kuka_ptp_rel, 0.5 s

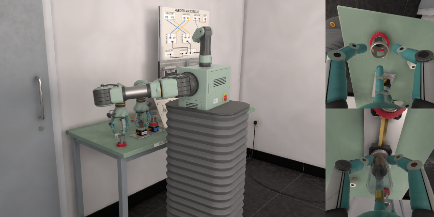R joints 79 9 -89 96 -137 111 81, 449 33 76, 0 -1 -100, -87 50 0, 32, tips 0 -24 146, 20 12 146, -21 12 146. L joints 82 51 -91 118 -131 104 65, 431 236 86, 0 0 -100, 86 50 0, 57, tips 0 36 147, 32 -19 146, -32 -18 146. Torso joints 380. Base. Camera -776 1480 632, 57 -79 -23, -81 -59 0

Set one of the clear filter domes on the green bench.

R: PTP_REL {A1 6.23, A2 0.04, A3 2.59, A4 1.27, A5 4.32, A6 4.31, A7 -1.07}
R: GRIP(17.1)
L: PTP_REL {A1 0.05, A2 -0.15, A3 0.02, A4 0.00, A5 0.02, A6 0.09, A7 0.10}
L: GRIP(52.7)
L: SET_thumb({thumb_x 0.0, thumb_y -3.7, thumb_z 0.6})
L: SET_index({index_x -3.1, index_y 2.2, index_z 0.0})
L: SET_middle({middle_x 2.4, middle_y 2.0, middle_z -0.1})
